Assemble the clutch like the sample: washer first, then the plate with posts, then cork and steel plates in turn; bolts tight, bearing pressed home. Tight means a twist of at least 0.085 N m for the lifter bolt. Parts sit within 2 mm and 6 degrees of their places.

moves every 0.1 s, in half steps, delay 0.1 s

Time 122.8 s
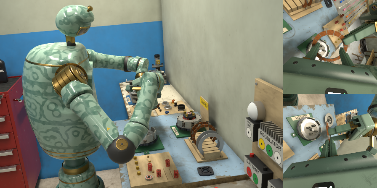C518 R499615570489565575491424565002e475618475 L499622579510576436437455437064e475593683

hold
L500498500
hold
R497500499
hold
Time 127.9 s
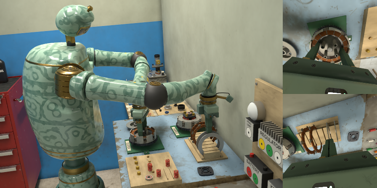C518 R561642544500600498513498401001e505582499 L492654579503600500475501403064e491582649

Le498512501
L497502499
hold
hold
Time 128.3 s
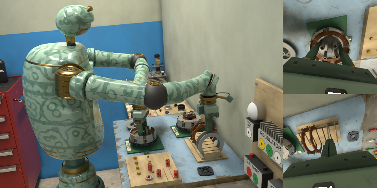C518 R561642544500600498513498401001e505582499 L492655579503600500475501403064e490584649

L500498500500500500490
L500498500500500500490
L500500500500500500490
hold
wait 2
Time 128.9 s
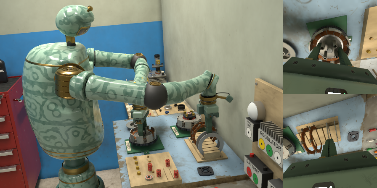C518 R561642544500600498513498401001e505582499 L492655579503600500475501403054e490584649

R500480500 L498480501
R498458501500498500500 L498458501500500500503
R491424500500496500500 L501434502495504498500
R479404497500492500500 L504418505486508498500
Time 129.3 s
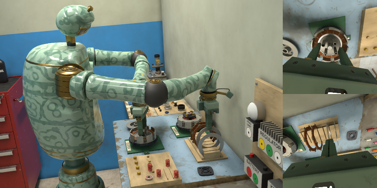C518 R561636544500600498514498401001e506580498 L492649579503600499475500403057e491581649

R456406493500478500500 L509410509466520494500
R435424490500466500500 L513406514448530490488e461520620
R437448491498466501500 L518408518440534483500e444548626
R448470494501470502500 L519418520441534480500
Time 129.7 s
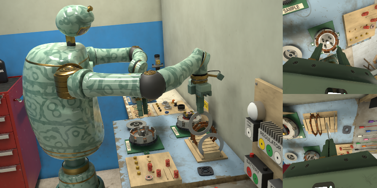C518 R551618543501600499531498405001e503570490 L495629581506595470458475413045e487577666

R451486504508454503500 L517436516452526479500
R446494513516432501500 L512452512464518482500
R441498520523414497500 L508470507477512489500
R440498527530406492500 L504484505486506494500
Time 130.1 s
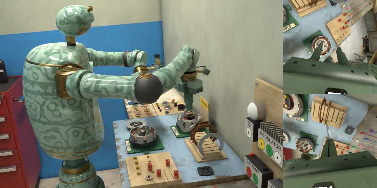C518 R540615545500600507567505426001e500571483 L498616585510580440439457433045e475587685

R440498532532402489500 L503492501
R443500533531402482500e478562477
R444500532533404477500e477564480
R443500530535406472500
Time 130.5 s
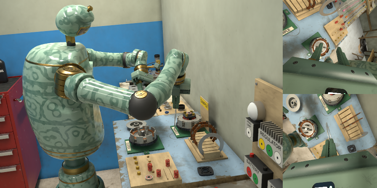C518 R527615553497595530600505493001e495582476 L499614585510577437437455436045e473588687

R444500532536408464500
R445498534536410460500
R444498532538414455500
R444500532538416450500
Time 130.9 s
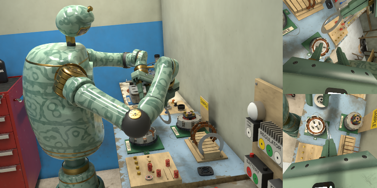C518 R515615560493586551578473556001e489595473 L499614585510577437437455436045e473588687

R446500531537420444500e459576507
R449498532539426443500
R455498527533440450500 L498500501
R467500519524456459500
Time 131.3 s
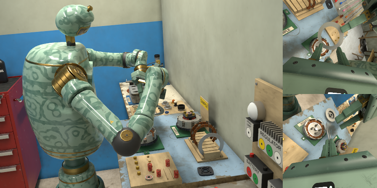C518 R504615567491572569518433572001e480611474 L498615585510577437437455436045e473588687

R478500513517472472500
R487500509510484484500
R493498504505492493500
hold
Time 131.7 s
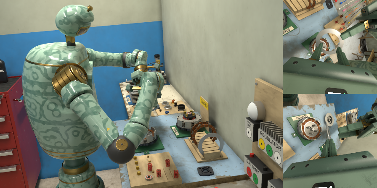C518 R499615570490566575491425565001e475619476 L498615585510577437437455436045e473588687

hold
hold
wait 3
L500510491496502502500
L500522482494502501500
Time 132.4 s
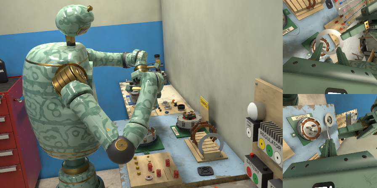C518 R499615570489565575491424565001e475619476 L499615585510577437437455436045e473588687

L502530477
L502530477497500499500
L501522479
L501512488
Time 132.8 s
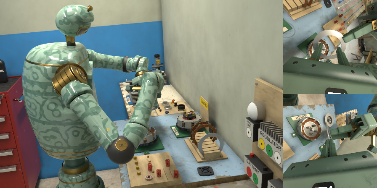C518 R499615570489566575491424565001e475619476 L499621580509575434437453438045e473594684

L499504494
L499502498500500500514
L498500501
hold
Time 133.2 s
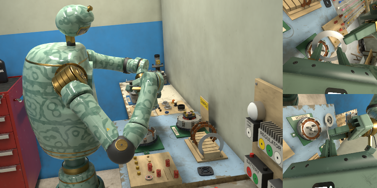C518 R499615570489565575491424565001e475619476 L499623579509575434437453438057e474595683

hold
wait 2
R500500500500500500515
hold
hold
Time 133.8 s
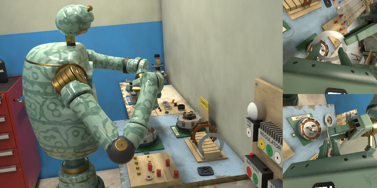C518 R499615570489565575491424565013e475619476 L499622579509575434437453438057e474595683

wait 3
R501494493
R502484481
R507474470497504504500 L497504499504496505500
R514468460494510510500 L496512500512488512500
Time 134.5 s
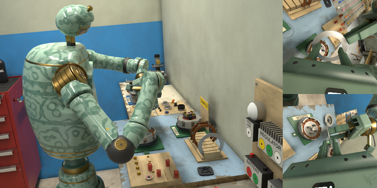C518 R500614568489565575491424565016e475617474 L499622579509575434437453438057e474595683

R529474464486526525500 L490522498526476521500
R548488476474548546500e539442492 L486534498537464531500
R559502489466564559500 L484542499544454532500
R562508499465572560500 L483544502547448528500
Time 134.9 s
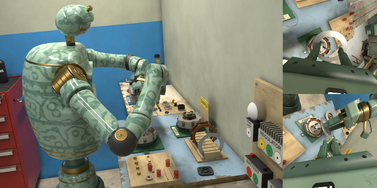C518 R506609561491572569520433572016e479607469 L497628578507586450457458421057e480589676

R562512503465578555500 L481548503549446523500
R561516506465580551500 L481552503547448519500
R561518506466582548500 L486548503539456512500
R562518508467586543500 L489542501526470507500
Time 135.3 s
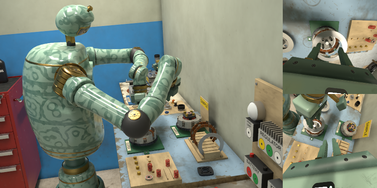C518 R520612561493584553580473554016e490594474 L493639579503599486498486401057e490577658

R561518510468590538500 L494532501515484504500
R559520511468590536500e537462553 L496520502
R559520511470590530500 L497510499500498500500
R559524511468594525500
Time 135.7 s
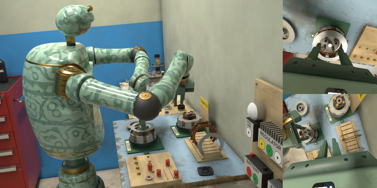C518 R534616562495593535599508493016e499584484 L492646579501600500513500401057e491576649

R561528510469596519500
R559532511471596514500
R556538510472596511500
R556546510474592506500
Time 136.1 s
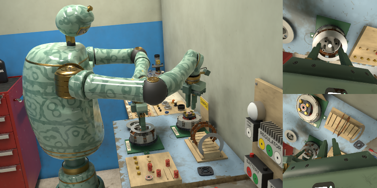C518 R548622563498599515567512427016e506576497 L492647579501600500514500401057e491576649

R545550509480574501500
R528546506487548497500
R513538503493526499500
R504528503497510499500
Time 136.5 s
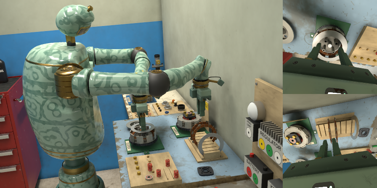C518 R557630564500600501521501402016e508575511 L492647579501600500514500401057e491576649

R499516503
hold
R498500501
hold
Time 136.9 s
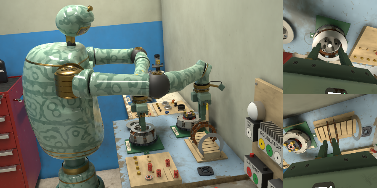C518 R558635564500600498514498401016e508577513 L492647579501600500514500401057e491576649

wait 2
R500500500 L498500501
R500504500500502500500 L498504501
R500508500 L498508501
R499510498 L500508500
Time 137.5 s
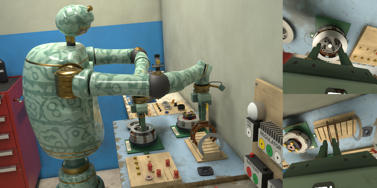C518 R559636564500600499513499401016e508577513 L492647579501600500514500401057e491577649

R499510498 L500508500
R500508500 L498508501
R498508501 L498508501
R498510501 L498510501
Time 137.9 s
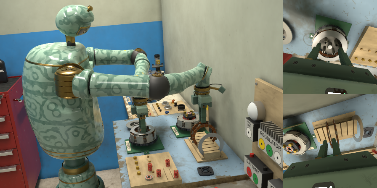C518 R559638564500600498513498401016e508579513 L492650579501600500514500401057e491578649

R500510500 L497510499
R500508500 L497508499
L500508500e498514501
R497500499 L500510500
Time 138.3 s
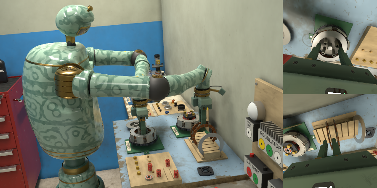C518 R559641564500600499513499401016e508580513 L492652579501600500514500401057e491580649

R497500499500500500484 L498510501
L498508501
L500506500
L500506500
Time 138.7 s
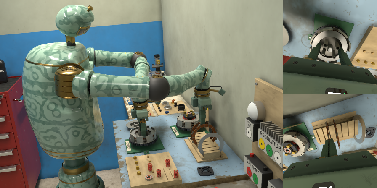C518 R559641564500600499513499401002e508580513 L492654579501600500514500401057e491582649

L499506498
hold
hold
L498500501500500500490
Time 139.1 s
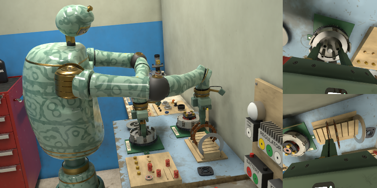C518 R559641564500600498513498401002e508580513 L492655579501600500514500401057e491583649

hold
hold
hold
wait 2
R500480500 L500482500
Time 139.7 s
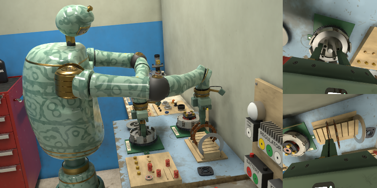C518 R559641564500600499513499401002e508580513 L492655579501600500514500401047e491583649

R498458501 L500464500
R493426499500496500500 L500446500497502499500
R481404498500492500500 L501430502493508499500
R457406494500478500500 L505420506479526494500
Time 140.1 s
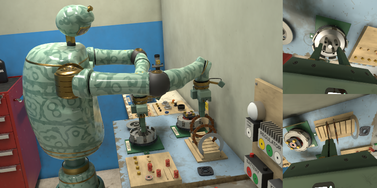C518 R558632564500600499514499401002e509575512 L492648579501600499513499401047e491578650

R435422490498466501500 L510420511463544489506e476508587
R435448490498468501500 L513424514455552482500e463534605
R445472493501470502500 L514430515454554478500e454546601
R450486498510452502500 L516434514454554474500
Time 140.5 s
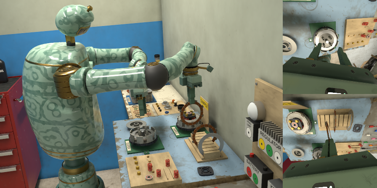C518 R546615563501600499536498407002e507566503 L495629581506595470479472406053e487577667

R449494501518430500500 L518442514458548469500
R445498502523414497500 L512454512466536472500
R445500505528406493500 L508466507474526479500
R445502507532402489500e479566452 L504478505484518486500
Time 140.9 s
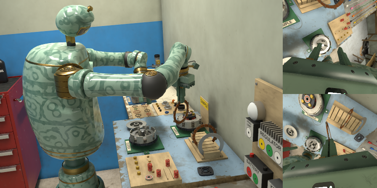C518 R536614563500599510574507433002e505571494 L498618584509583445447457427053e476587683

R445502507532404484500e476572460 L504488503491510491500
R447502506532406475500 L502494499496504495500
R448500508534406470500
R448500508534408465500 L498500501
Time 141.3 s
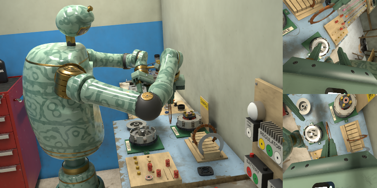C518 R522615566496593535599500511002e499586484 L499615585510577437437456436053e473590687

R450502507536412460500
R450502507538414455500e455576482
R450500507536416451500e452578488
R450500507538422446500e447576492
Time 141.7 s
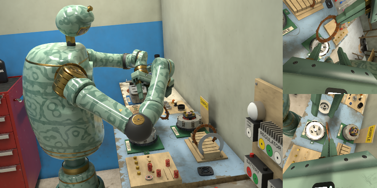C518 R511615568493583556566462565002e490601479 L498615585510577437437456436053e473590687

R451500509537426444500
R459500507533440448500
R469500504526454458500
R479500502519470471500
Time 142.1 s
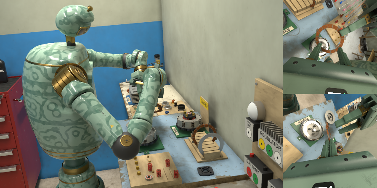C518 R502615570491569571508429570002e479616478 L498615585510577437437456436053e473590687

R487500502511482481500
R494500501
R498500501501498497500
hold
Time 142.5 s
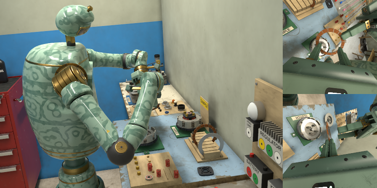C518 R499615570490565575491424565002e475621478 L498615585510577437437456436053e473590687

hold
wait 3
L500508491497500499500
L502520481
L501526475
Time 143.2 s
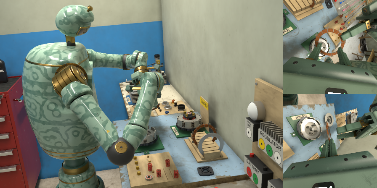C518 R499615570490566575491424565002e474622478 L499616584510576436437455437053e473591686

L501526475499500498500
L502520481
L501512488
hold
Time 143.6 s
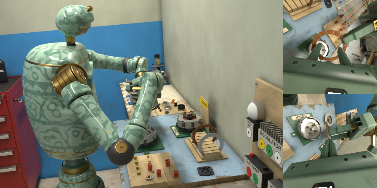C518 R499615570490566575491424565002e475622478 L499621579510576436437455437053e474595683

L500500500500500500514
hold
hold
hold
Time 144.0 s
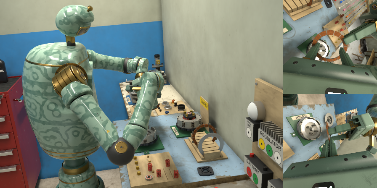C518 R499615570490565575491424565002e475621478 L499622579510576436437455437064e474596682

hold
hold
R498500501500500500514
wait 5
R501492493
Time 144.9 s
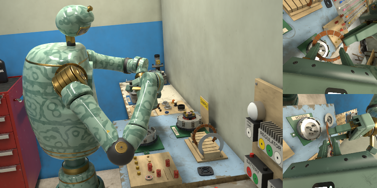C518 R499615570490565575491424565016e474622478 L499622579510576436437455437064e475595682

R502482481
R508474467497504504500 L497504499504498503500
R516468454495510512500e506462468 L493512499512494507500
R533474453486526527500 L490522498526488512500
